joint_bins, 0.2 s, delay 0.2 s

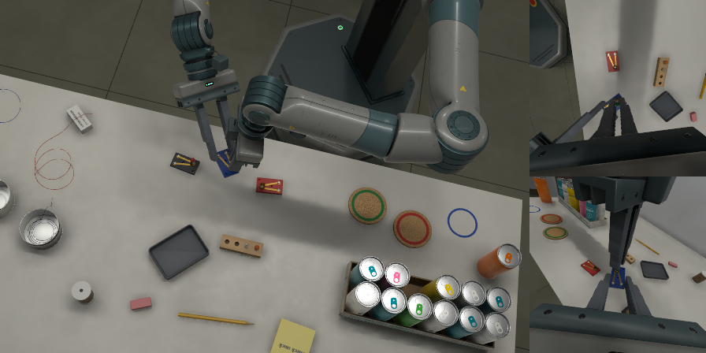R joints 86 -12 -98 60 -64 33 -43, 621 396 96, 1 80 -60, 99 9 13, 34. L joints 99 65 -96 102 91 -84 -168, 609 436 117, 14 -3 -99, 41 91 3, 10. Torso joints 621. Camera 856 904 1305, -23 -32 -92, -92 37 10

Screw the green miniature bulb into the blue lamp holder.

128 128 128 128 128 128 128 0 129 126 128 127 128 126 128 34 128
